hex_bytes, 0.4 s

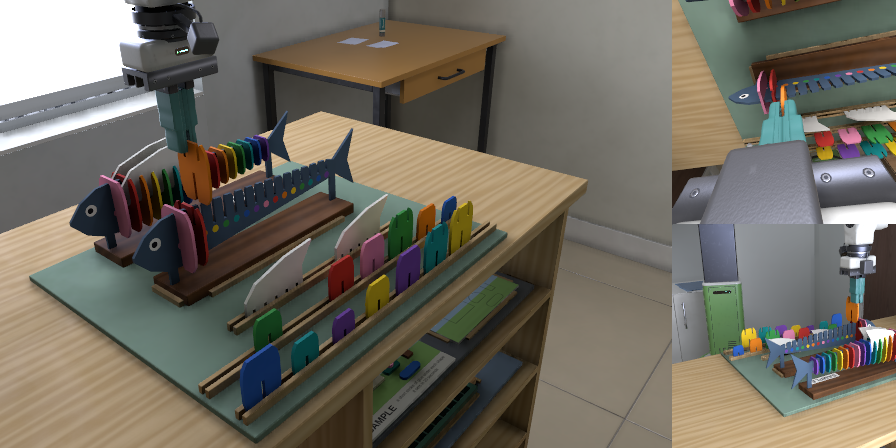R -189 264 707, 0 100 0, 65 0 76, 3. Camera 1259, -1 48 88, 100 2 0

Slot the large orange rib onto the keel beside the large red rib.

80180093E800800800FF6
